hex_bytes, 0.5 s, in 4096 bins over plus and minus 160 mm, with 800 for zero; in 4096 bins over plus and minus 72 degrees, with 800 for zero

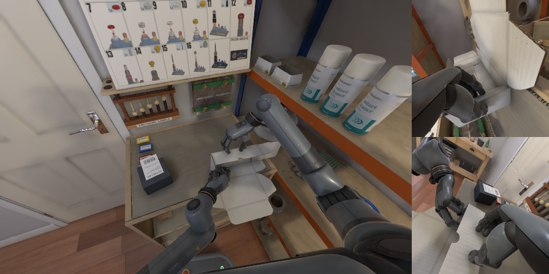R 123 493 391, 3 99 -11, -100 2 -8, 39, tips 17 19 124, 26 75 125, 6 76 125, -13 40 67. L 36 576 325, -22 41 88, -97 -1 -24, 22, tips 17 -39 123, 26 -73 125, 6 -81 125, -13 -41 63. Base. Head -7 47. Camera 654, 0 73 68, 100 0 0

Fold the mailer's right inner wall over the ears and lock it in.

8008067F88008008008F18077ED7FB7FF8087F1800800800800800800800800800800800800F378047C07EC7FF81D7F780081B7F47FF7F37DF800800800800800
